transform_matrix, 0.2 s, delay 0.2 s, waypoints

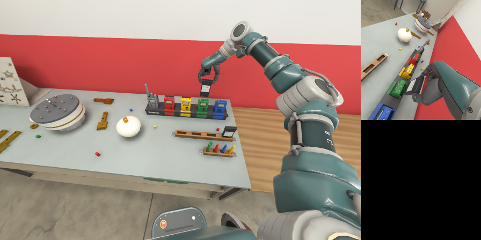R 646 -236 1035, 0 0 -100, 26 96 0, 32, tips 15 14 124, 14 77 125, 7 44 63, -10 42 56, -22 41 51. Base. Head -9 50. Camera 131 -17 1377, 63 -10 -77, -16 -99 0
matrix: -0.964 0.264 0.003 0.646 0.264 0.964 0.001 -0.236 -0.003 0.001 -1.000 1.035; gripper: 0.032; thumb: 0.015 0.014 0.124; index: 0.014 0.077 0.125; middle: 0.007 0.044 0.063; ring: -0.010 0.042 0.056; little: -0.022 0.041 0.051
base: 0.000 0.000 0.000
head: -0.161 0.874

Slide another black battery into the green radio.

matrix: -0.969 0.247 0.009 0.646 0.247 0.969 -0.008 -0.235 -0.011 -0.006 -1.000 1.032; gripper: 0.017; thumb: 0.016 0.036 0.120; index: 0.017 0.054 0.120; ring: -0.010 0.042 0.057; little: -0.021 0.041 0.051
